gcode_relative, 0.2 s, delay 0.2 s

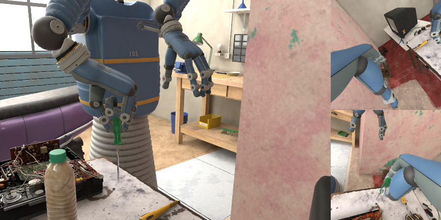R 649 -422 211, -12 13 -98, 53 84 5, 6, tips 27 53 197, 30 99 199, 11 71 102, -18 61 94. L 593 -95 286, 0 0 -100, -100 0 0, 154, tips 26 17 196, 37 -167 198, 7 -168 200, -22 -169 194. Camera 1344 -842 464, -72 64 -25, 66 75 2

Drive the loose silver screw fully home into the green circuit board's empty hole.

T1 G91 G1 X-14.0 Y-4.0 Z0.9 A-0.2 B-0.3 C-8.0 S0.3
